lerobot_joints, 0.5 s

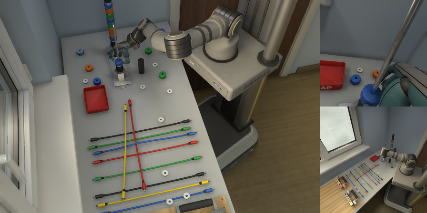R joints -11 76 -64 123 143 64 -66, 393 -291 111, 38 22 -90, 51 -86 0, 28, tips 13 11 91, 13 66 92, 5 37 55. Torso joints 576. Base. Camera 915 683 1344, -35 -45 -82, -79 61 0
{"j1.pos": -11.0, "j2.pos": 76.4, "j3.pos": -64.2, "j4.pos": 123.3, "j5.pos": 142.8, "j6.pos": 63.8, "j7.pos": -66.4, "grip.pos": 34, "thumb_x.pos": 13.3, "thumb_y.pos": 11.3, "thumb_z.pos": 91.2, "index_x.pos": 13.4, "index_y.pos": 66.1, "index_z.pos": 92.0, "middle_x.pos": 5.2, "middle_y.pos": 37.3, "middle_z.pos": 54.6, "t1.pos": 576.0, "forward.pos": 0.0, "left.pos": 0.0, "turn_left.pos": 0.0}

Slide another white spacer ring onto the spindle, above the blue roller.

{"j1.pos": -8.7, "j2.pos": 76.4, "j3.pos": -65.3, "j4.pos": 124.9, "j5.pos": 141.7, "j6.pos": 67.4, "j7.pos": -68.4, "grip.pos": 33, "thumb_x.pos": 13.4, "thumb_y.pos": 13.4, "thumb_z.pos": 90.7, "index_x.pos": 12.9, "index_y.pos": 65.2, "index_z.pos": 91.2, "middle_x.pos": 5.2, "middle_y.pos": 36.9, "middle_z.pos": 61.9, "t1.pos": 576.0, "forward.pos": 0.0, "left.pos": 0.1, "turn_left.pos": 0.0}
